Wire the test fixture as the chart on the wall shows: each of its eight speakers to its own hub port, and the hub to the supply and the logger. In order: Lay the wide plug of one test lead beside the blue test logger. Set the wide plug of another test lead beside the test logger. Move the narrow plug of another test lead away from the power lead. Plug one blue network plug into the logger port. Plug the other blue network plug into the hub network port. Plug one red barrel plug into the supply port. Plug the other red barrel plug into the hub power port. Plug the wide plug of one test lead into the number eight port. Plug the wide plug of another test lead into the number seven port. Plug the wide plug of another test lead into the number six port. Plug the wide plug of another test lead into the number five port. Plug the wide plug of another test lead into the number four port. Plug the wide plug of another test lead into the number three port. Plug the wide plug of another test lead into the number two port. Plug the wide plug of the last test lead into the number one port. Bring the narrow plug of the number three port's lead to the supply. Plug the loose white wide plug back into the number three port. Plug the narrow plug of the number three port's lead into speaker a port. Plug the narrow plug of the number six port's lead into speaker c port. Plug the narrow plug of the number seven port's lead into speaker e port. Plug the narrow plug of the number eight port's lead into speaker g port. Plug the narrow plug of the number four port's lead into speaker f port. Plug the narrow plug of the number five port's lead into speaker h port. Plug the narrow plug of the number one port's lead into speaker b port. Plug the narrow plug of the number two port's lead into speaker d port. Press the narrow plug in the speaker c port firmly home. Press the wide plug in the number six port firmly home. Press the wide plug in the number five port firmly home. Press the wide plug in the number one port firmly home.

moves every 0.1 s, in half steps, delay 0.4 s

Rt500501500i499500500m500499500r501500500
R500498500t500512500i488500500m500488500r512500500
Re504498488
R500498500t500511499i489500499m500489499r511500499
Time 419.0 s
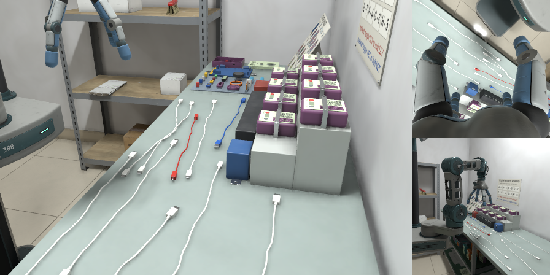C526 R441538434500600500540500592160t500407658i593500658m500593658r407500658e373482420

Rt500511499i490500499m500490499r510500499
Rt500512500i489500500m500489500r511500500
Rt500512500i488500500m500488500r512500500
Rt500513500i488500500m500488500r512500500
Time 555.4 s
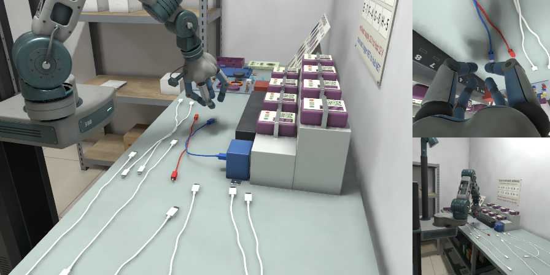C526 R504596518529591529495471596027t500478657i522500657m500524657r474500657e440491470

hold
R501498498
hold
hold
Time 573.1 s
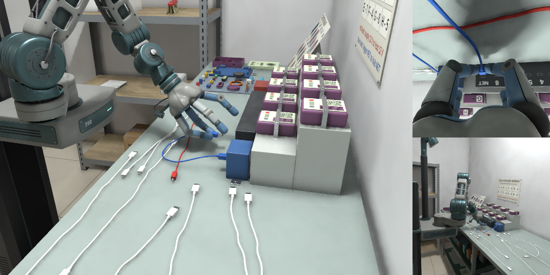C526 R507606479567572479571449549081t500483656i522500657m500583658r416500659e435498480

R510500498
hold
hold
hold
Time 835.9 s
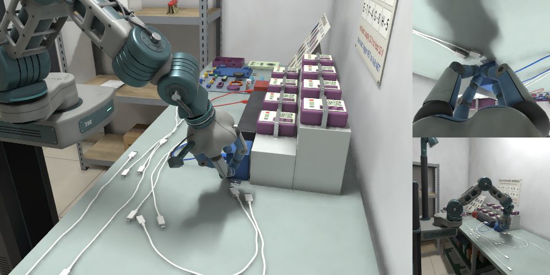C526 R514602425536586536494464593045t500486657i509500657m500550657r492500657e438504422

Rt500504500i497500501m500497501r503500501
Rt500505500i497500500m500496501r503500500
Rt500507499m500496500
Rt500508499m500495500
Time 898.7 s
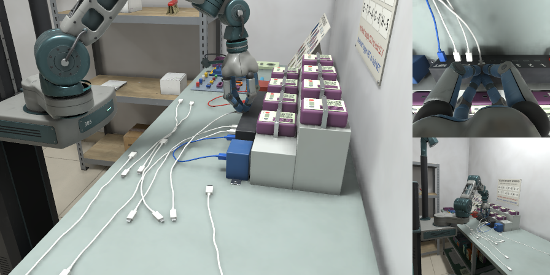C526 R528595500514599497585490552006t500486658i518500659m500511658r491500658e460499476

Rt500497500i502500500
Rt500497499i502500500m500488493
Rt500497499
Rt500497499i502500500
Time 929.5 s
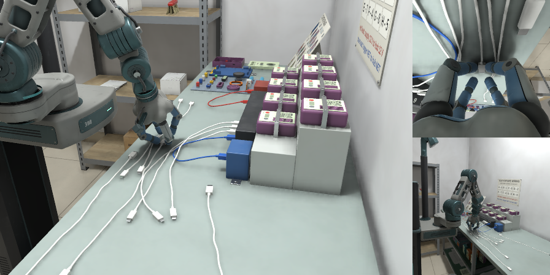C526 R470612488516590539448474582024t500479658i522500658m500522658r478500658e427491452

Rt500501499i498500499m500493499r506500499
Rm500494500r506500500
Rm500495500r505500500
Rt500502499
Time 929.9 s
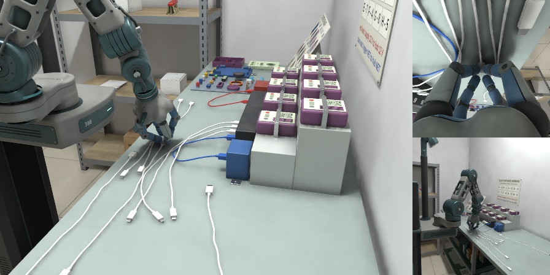C526 R470612488517590539448474582012t500484659i517500658m500515658r485500658e426491452

Rt500506498i493500497m500494496r506500496
Rt500509496i489500495m500489493r511500493
Rt500510495i485500493m500486492r513500492
hold
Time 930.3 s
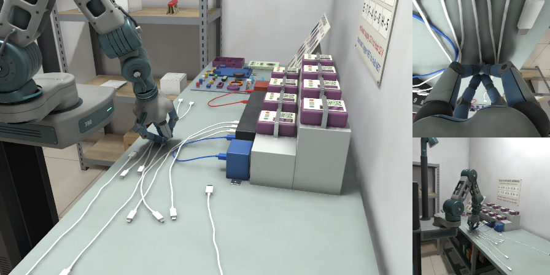C526 R470612488516590539448474582008t500484658i517500658m500511659r489500659e426491452

Ri487500494m500489494r510500494
Ri486500493m500488493r512500493
Rt500510495
R500500500499500497500
Rt500505497i492500496m500495496r505500496
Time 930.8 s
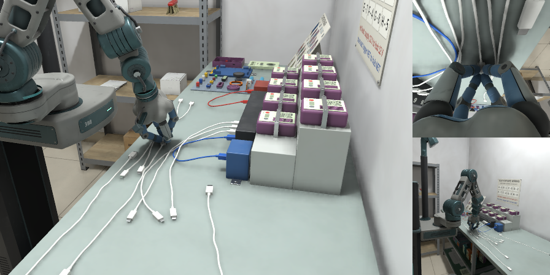C526 R470612488516590539448474582006t500484658i517500658m500509658r490500658e426491452

R500500500498500495500t500497498i501500498m500507499r493500499e487500503
R500500500499500493500t500492499i507500499m500514500r486500500e483504503
R500500500499500493500t500491500i508500500m500513501e483502503
Rt500494501
R500500500m500504500
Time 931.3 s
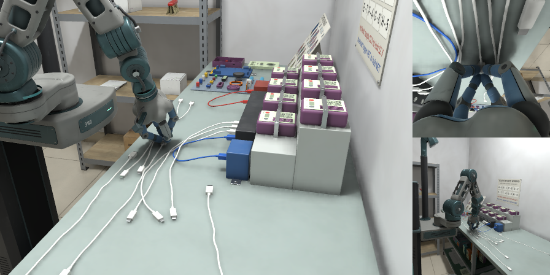C526 R470612488518590539448475582006t500484658i517500658m500510657r490500657e426491452

Ri501500500
hold
Rt500505500i495500500m500495500r505500500
Rm500495500
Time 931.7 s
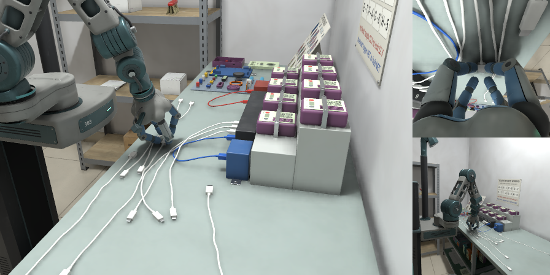C526 R470612488521590538447478582029t500475658i524500657m500523658r477500657e423491452

Rt500506500i495500500m500495500r505500500
Rt500506500i495500500m500495500r505500500
Rt500506500i495500500m500495500r505500500
Rt500506500i495500500m500495500r505500500
Rt500501499i497500500m500495500r505500500
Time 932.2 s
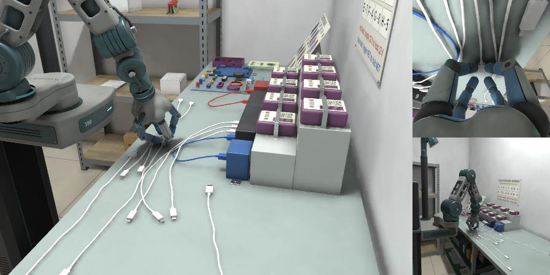C526 R470612488521590538447478582022t500480658i521500657m500520657r480500657e423491452

Ri500500499m500495500r505500500
Rm500495500r505500500
Rm500495500r505500500
Rm500494500r506500500
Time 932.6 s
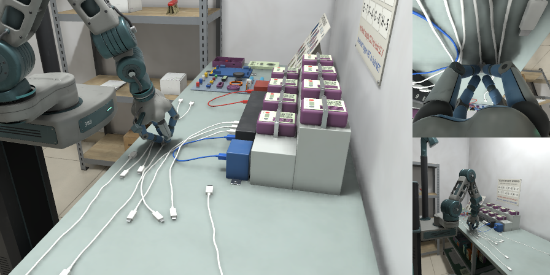C526 R470612488521590538447478582011t500484659i517500658m500515658r486500657e423491452

Rt500503499i496500498m500495497r505500497
Rt500506497i491500496m500491494r509500494
Rt500508496i487500494m500487491r513500491
hold
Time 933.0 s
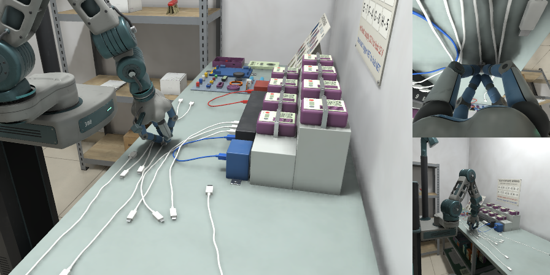C526 R470612488521590538447478582008t500484657i518500657m500511659r489500659e423491452

Rt500505497i491500496m500492495r508500495
Rt500503498i494500497m500495497r505500497
hold
Rt500503499
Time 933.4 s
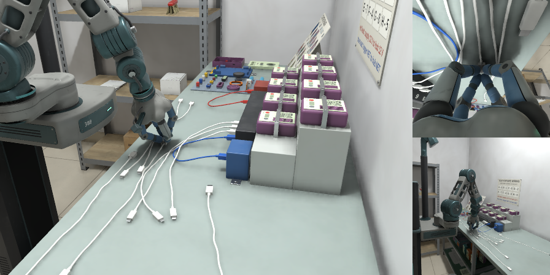C526 R470612488521590538447478582006t500485657i518500657m500510657r491500657e423491452

hold
R500498500
R500492500
R500482500
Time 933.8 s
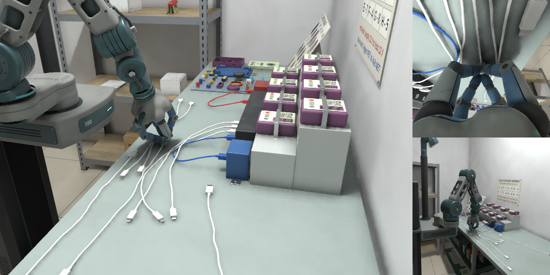C526 R470612488521590538447478582007t500485657i518500657m500510657r490500657e423491452

R501472503498502499500
R506464505497506501500
R514462512499512502500
R527468518498522504500t500504498i493500497m500493497r506500497
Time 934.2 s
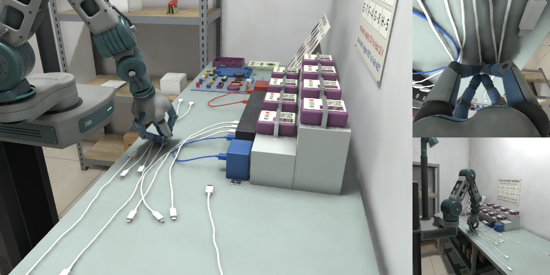C526 R470612488521590538447478582007t500485657i518500657m500510657r490500657e422491452

R535474524495530504500
R540478527495536504500t500505498i492500497m500492496r508500496
R541482530497538505500i490500496m500491496r509500496
R543482531497538505500t500506497i489500495m500490495r510500495
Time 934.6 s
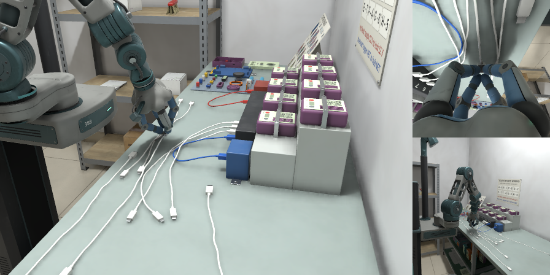C526 R472604489523590536453478586007t500485657i518500657m500510657r490500657e416487453

R544482532497538505500t500507497i488500494m500489494r511500494
R544482532497538505500t500507496i486500493m500488493r512500493
R544484529496538507500
R544484529498538508500
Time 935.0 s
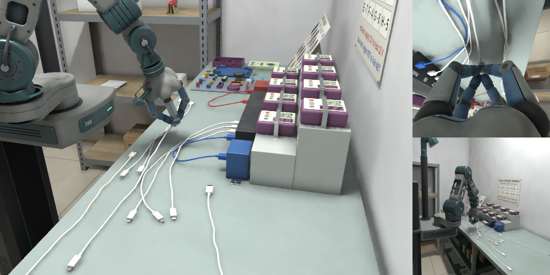C526 R481599495528592527478479595006t500485657i518500658m500510658r490500657e418487458

R544482529499538506500
R544482529499538506500
R543482531499538506500
R544484529499538506500
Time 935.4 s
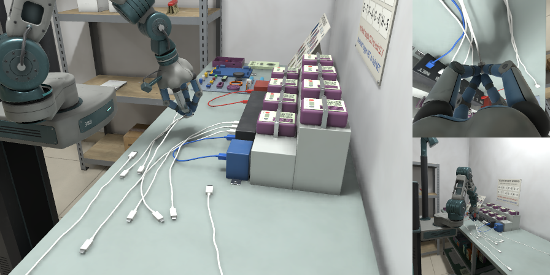C526 R490596501529594517507481598005t500486656i518500658m500510657r490500657e425488463

R544484529500538504500e535520532
R544484529502538505500
R544482529502538505500
R546482528502538505500
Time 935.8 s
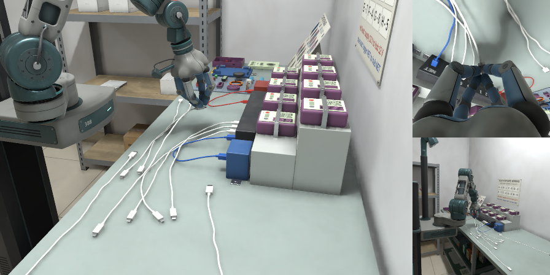C526 R498592506528596509532482593004t500486656i518500658m500510657r490500657e430489468

R545486525504536506500
R548488511503534508500
R553492493503534508500
R557502475503530508500t500505498i488500494m500490495r510500495
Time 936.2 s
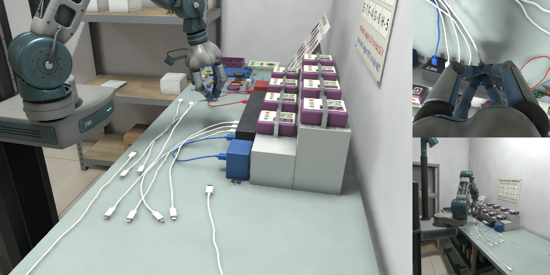C526 R507589512525597502557484580004t500486656i518500658m500510657r490500657e439493474

R557512464503522508500t500502500i491500496m500494497r506500497
R550522467501514507500i493500497m500495498r505500498
R542528479m500495497
R528528490500502500500i492500497m500494497r506500497
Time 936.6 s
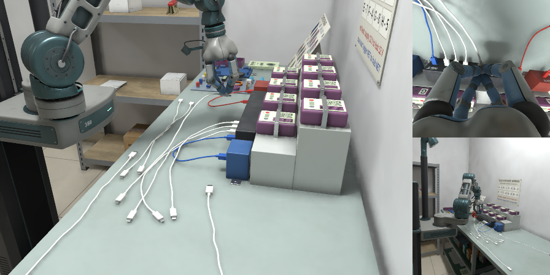C526 R519586514518598498579487560004t500486656i519500658m500510657r490500657e452498479

R516522495i493500497
R506516496
R502512501
R500510500
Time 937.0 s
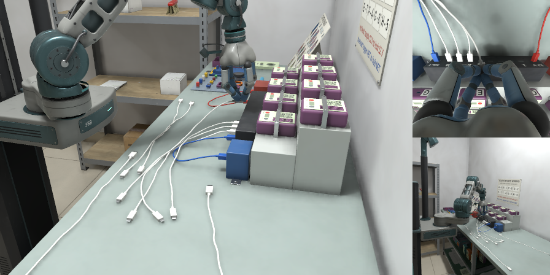C526 R529591508513599497585490552006t500486657i518500658m500510658r490500658e460503480

hold
R498502499
Rt500504498i492500496m500493496r507500496
R500502500t500503498i493500496
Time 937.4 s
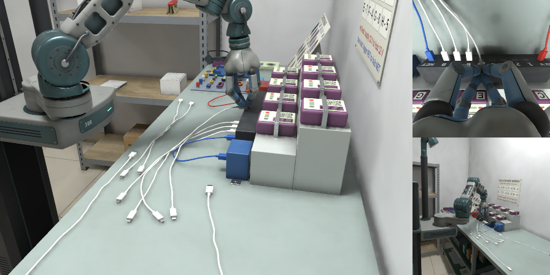C526 R531594508514599497585490552006t500485657i518500658m500510658r490500658e461504480

Rt500504498i491500496m500492496r508500496
R500502500t500497500i502500500m500492496
hold
hold
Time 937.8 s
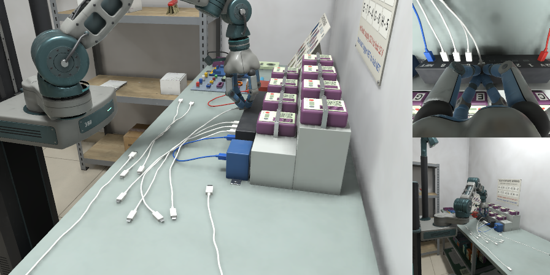C526 R530595508514599497585490552006t500485657i518500658m500510657r490500658e461504480

Rt500497500i502500500r508500496
Rt500497500i502500500
Ri502500500
Rt500497500i502500500
